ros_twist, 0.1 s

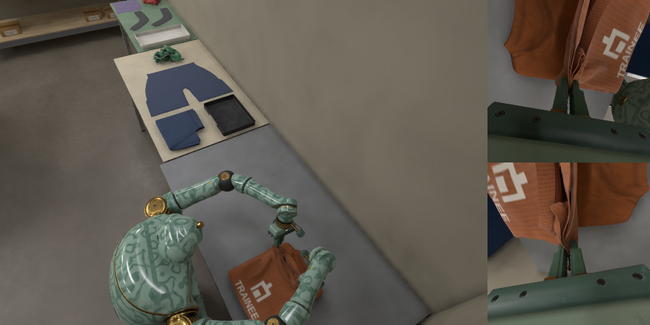R 587 -238 973, -22 -19 -96, 95 19 -25, 7. L 563 -27 980, -19 -27 -94, -95 -19 24, 6. Base. Camera 201 -453 2193, 24 58 -78, 94 -34 4

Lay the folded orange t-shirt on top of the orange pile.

right_twist: {linear: {x: 0.041, y: 0.014, z: -0.053}, angular: {x: 0.00, y: 0.00, z: 0.00}}
right_gripper: {position: 0.004}
left_twist: {linear: {x: 0.046, y: 0.008, z: -0.054}, angular: {x: 0.00, y: 0.00, z: 0.00}}
left_gripper: {position: 0.004}
cmd_vel: {linear: {x: 0.000, y: 0.000}, angular: {z: 0.00}}
